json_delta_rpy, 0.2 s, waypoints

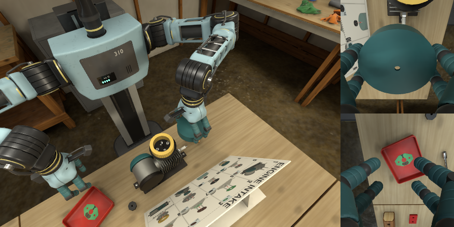R 411 -265 217, 0 0 -100, 100 0 0, 41, tips 18 -29 131, 19 29 131, -19 28 131, -19 -29 131. L 464 113 238, 0 0 -100, -100 0 0, 83, tips 19 50 131, 19 -49 131, -19 -50 132, -19 50 132. Base. Camera 706 -87 723, -54 28 -79, 54 84 -7

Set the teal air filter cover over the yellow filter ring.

{"right": {"position": {"x": 0.0, "y": -0.2, "z": 0.0}, "thumb": {"thumb_x": 0.0, "thumb_y": -0.2, "thumb_z": 0.0}, "index": {"index_x": 0.0, "index_y": -0.1, "index_z": 0.0}, "middle": {"middle_x": 0.0, "middle_y": 0.2, "middle_z": -0.2}, "ring": {"ring_x": 0.0, "ring_y": -0.1, "ring_z": -0.2}}, "left": {"position": {"x": -9.2, "y": -64.6, "z": 20.4}, "rotation": {"roll": -0.2, "pitch": 0.0, "yaw": -0.1}, "grip": 0.61, "thumb": {"thumb_x": -0.1, "thumb_y": -10.7, "thumb_z": 0.3}, "index": {"index_x": 0.0, "index_y": 18.6, "index_z": -0.1}, "middle": {"middle_x": 0.0, "middle_y": 16.6, "middle_z": 0.1}, "ring": {"ring_x": 0.0, "ring_y": -17.6, "ring_z": 0.1}}, "base": {"forward": 0.1, "left": 0.0, "turn_left": 0.0}}
